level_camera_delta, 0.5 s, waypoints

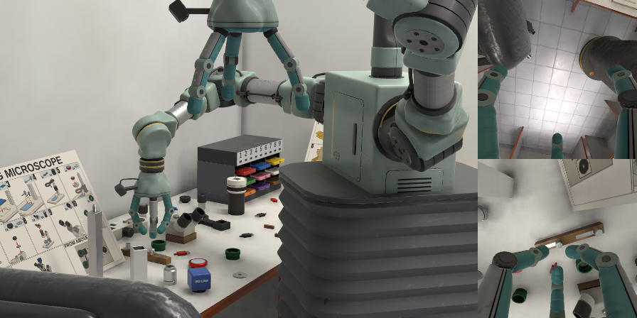R -202 558 1774, 0 100 0, -18 0 98, 28, tips 0 -22 147, 19 11 146, -19 11 146. L 6 132 1008, 1 100 0, -24 0 97, 142, tips 0 82 147, 71 -41 147, -71 -41 147. Base. Camera 638, 0 21 98, 100 -2 0

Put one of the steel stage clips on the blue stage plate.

R499539502500500500501t500500500i500501500m500500500 B500500500
